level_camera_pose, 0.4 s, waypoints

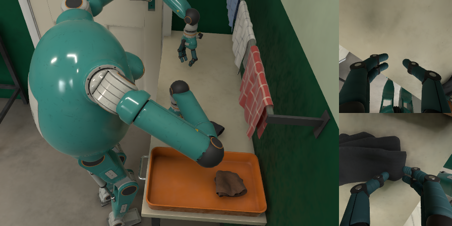R 72 955 808, 1 100 1, -97 2 -26, 28, tips 0 -23 145, 12 22 147, -12 22 147. L 125 860 1174, 1 100 -1, 60 -1 -80, 31, tips 0 24 145, 12 -23 146, -12 -24 147. Base. Camera 1760, 3 72 69, 100 -4 0
R518739452501600501403502474028t500500500i500500500m500500500 L531715543501600499560499420031t500500500i500500500m500500500 B500500500

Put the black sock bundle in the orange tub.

R518740452502600501403502474029
